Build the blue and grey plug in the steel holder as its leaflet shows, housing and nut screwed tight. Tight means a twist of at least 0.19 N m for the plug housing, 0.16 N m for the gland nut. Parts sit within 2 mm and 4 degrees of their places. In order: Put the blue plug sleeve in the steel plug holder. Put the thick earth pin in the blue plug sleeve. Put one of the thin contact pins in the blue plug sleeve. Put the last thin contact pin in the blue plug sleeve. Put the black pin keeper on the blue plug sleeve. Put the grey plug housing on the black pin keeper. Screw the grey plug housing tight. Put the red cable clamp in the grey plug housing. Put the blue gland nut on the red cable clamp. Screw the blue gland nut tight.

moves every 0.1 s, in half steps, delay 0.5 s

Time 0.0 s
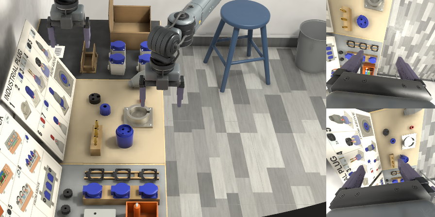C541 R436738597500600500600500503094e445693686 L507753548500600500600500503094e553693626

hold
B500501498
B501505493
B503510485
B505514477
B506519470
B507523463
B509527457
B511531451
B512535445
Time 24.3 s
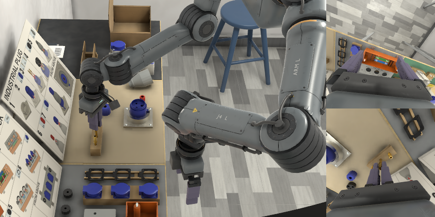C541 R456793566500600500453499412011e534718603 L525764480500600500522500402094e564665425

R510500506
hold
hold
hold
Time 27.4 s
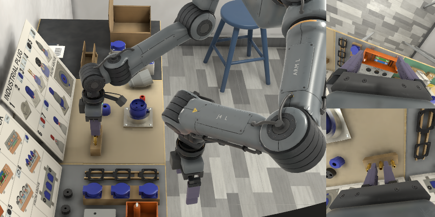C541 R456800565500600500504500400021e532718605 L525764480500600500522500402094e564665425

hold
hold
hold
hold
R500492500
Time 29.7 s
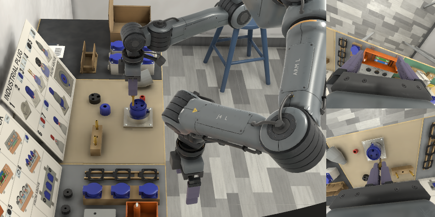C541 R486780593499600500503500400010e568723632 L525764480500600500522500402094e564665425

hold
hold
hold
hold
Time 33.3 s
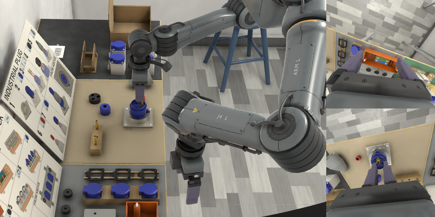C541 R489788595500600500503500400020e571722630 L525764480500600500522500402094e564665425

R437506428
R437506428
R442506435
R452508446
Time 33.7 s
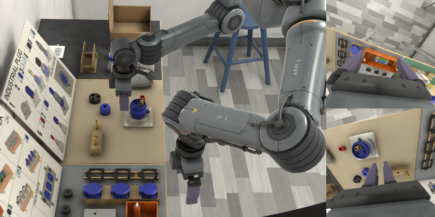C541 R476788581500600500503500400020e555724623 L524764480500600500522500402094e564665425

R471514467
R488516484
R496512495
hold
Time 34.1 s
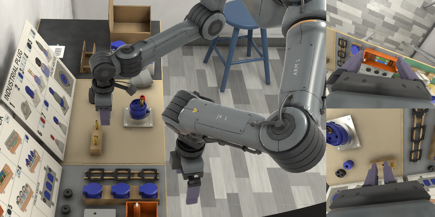C541 R462790565501600500503500400020e539721610 L525764480500600500522500402094e564665425

hold
hold
hold
hold
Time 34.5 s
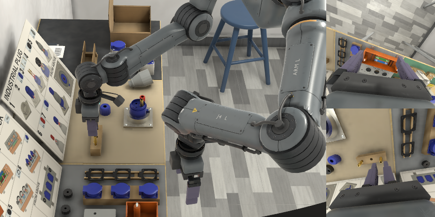C541 R455793557501600500503500400020e530716602 L524764480500600500522500402094e564665425

hold
R501514502
R503526501
R502530499
R500528500
R498516501
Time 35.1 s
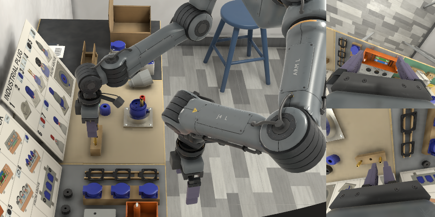C541 R455793557500600500503500400020e530716602 L524764480500600500522500402094e564665425

hold
hold
R502500499500500500480
hold
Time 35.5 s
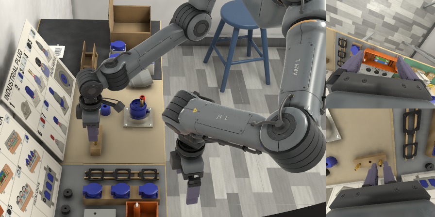C541 R455799557500600500503500400020e529716600 L525764480500600500522500402094e564665425

hold
hold
hold
hold
hold
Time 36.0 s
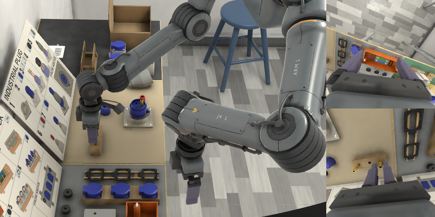C541 R455800557500600500503500400020e528715600 L524764480500600500522500402094e564665425

hold
R500492500
R500480500
R500462500
R502446504
R510440515
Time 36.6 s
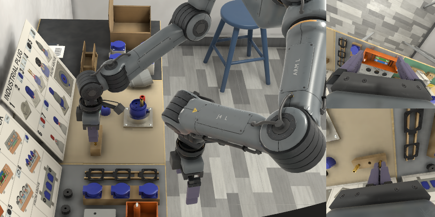C541 R455800557500600500503500400008e528715600 L524764480500600500522500402094e564665425

R521442530
R538458553
R552476571
R559486581
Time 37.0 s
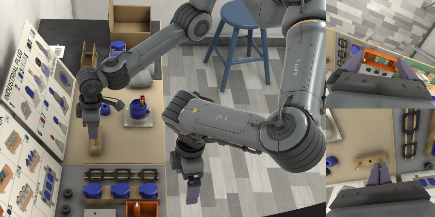C541 R455795557500600500503500400008e530716601 L525764480500600500522500402094e564665425

R557488581
R554488581
R556486580
R556486580
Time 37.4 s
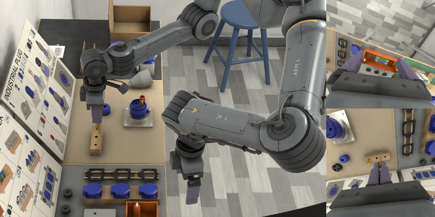C541 R460783563500600499503499400008e537720610 L524764480500600500522500402094e564665425

R554488576
R544498563
R531510545
R516520524
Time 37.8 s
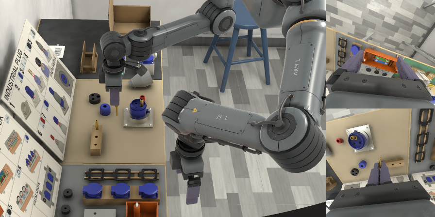C541 R472780581500600499503499400008e552724623 L524764480500600500522500402094e564665425

R506524508
R500516500
hold
hold
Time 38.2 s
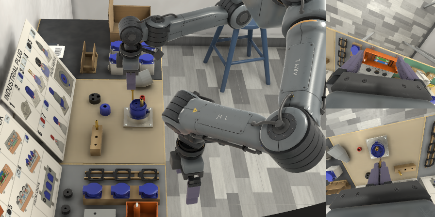C541 R484778597500600499503499400008e567723631 L525764480500600500522500402094e564665425

hold
hold
R500500500
hold
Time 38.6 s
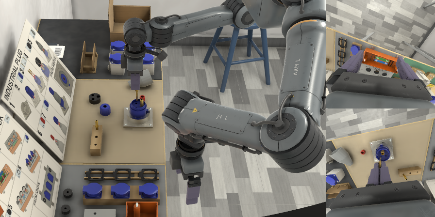C541 R486782600500600500503500400008e570722631 L524764480500600500522500402094e564665425

hold
R500510500
R497520499503502501500
R497522499
R500520500
R502526499
R500534500
R498536501
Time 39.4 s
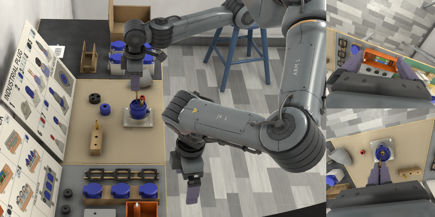C541 R486783600500600500503500400008e571722631 L524764480500600500522500402094e564665425

R500534500
R500526500
R500516500
hold
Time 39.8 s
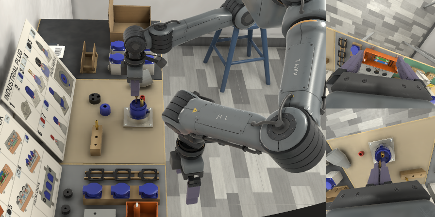C541 R486789600500600501502501400008e570722630 L525764480500600500522500402094e564665425

hold
R500502500500500500512
hold
hold
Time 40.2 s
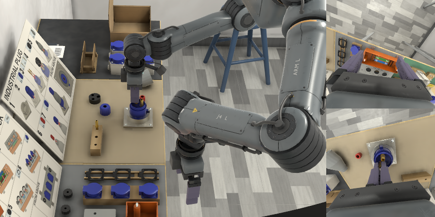C541 R486796600500600501503501400008e570723627 L525764480500600500522500402094e564665425

hold
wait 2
R500482500
R499466498
R492460493502492499500
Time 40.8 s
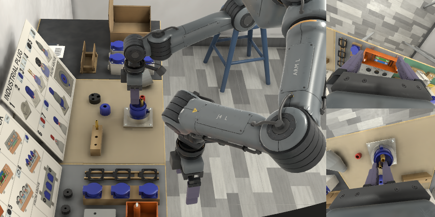C541 R486796600500600501503501400020e570723627 L524764480500600500522500402094e564665425

R480462481500482500500
R459478466500468500500
R444498452500456500500
R434506445500450500500
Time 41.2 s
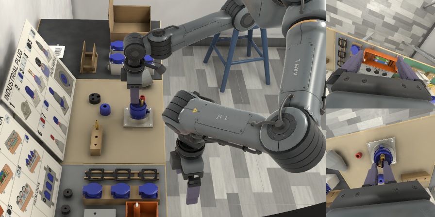C541 R486794600500600501503501400020e570723627 L525764480500600500522500402094e564665425

R433508443499446498500
R434508441499444498500
R434508441498446501500
R440508449498450501500
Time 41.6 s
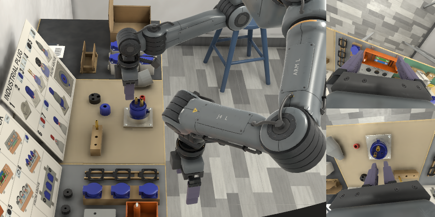C541 R480787595500600501521501402020e564723629 L525764480500600500522500402094e564665425

R449510458500458500500
R467514474500474500500
R485516487498488501500
R498512496
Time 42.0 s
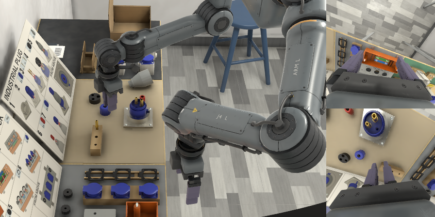C541 R464789582500600501559501419020e548723621 L524764480500600500522500402094e564665425

R500504500500500500500
hold
hold
hold
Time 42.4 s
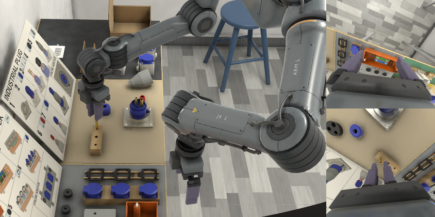C541 R455792574500600501578501437020e535720615 L524764480500600500522500402094e564665425

hold
hold
R500514500
R501526497
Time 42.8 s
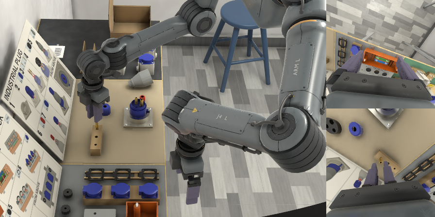C541 R455793574500600501579500438020e534720614 L524764480500600500522500402094e564665425

R501530497
R499528498
R500518500
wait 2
R502500499497500499480
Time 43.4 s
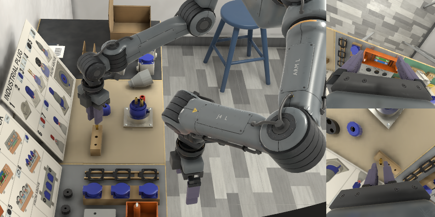C541 R455796574500600501578500438020e533720614 L524764480500600500522500402094e564665425

hold
R500500500500500500500
hold
hold
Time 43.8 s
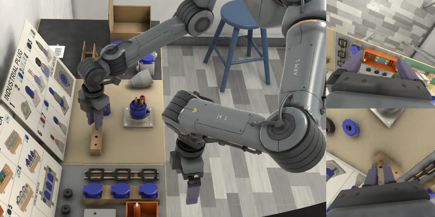C541 R455800573500600501578500438020e532719614 L524764480500600500522500402094e564665425

hold
hold
hold
R500490500
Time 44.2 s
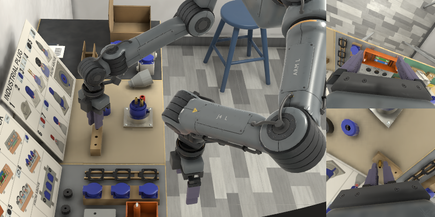C541 R455800573500600500579500438011e532719613 L525764480500600500522500402094e564665425

R500480500
R500464500
R503446501
R516436510
R536438525
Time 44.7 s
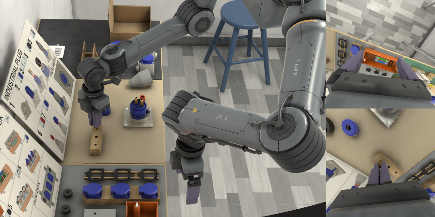C541 R455800573500600500579500438008e532719613 L524764480500600500522500402094e564665425

R562454541
R583470553
R593480560
R590482559
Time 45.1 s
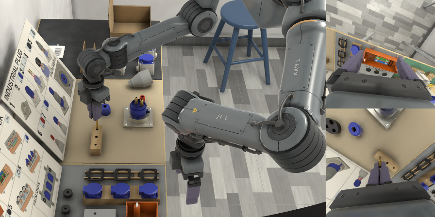C541 R455790574500600500578500438008e535720614 L524764480500600500522500402094e564665425

R575488550
R558498539
R535514523
R513524509
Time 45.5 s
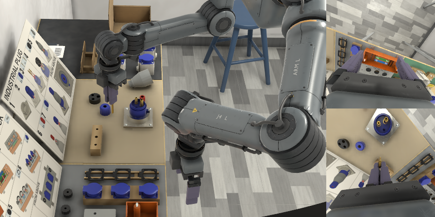C541 R470780583500600499578500438008e550723620 L524764480500600500522500402094e564665425

R501518502
hold
hold
hold
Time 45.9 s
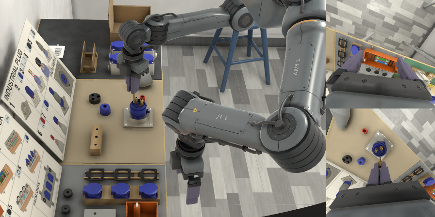C541 R484778592500600500578500438008e568723627 L525764480500600500522500402094e564665425

hold
hold
hold
R500510500
R499520498
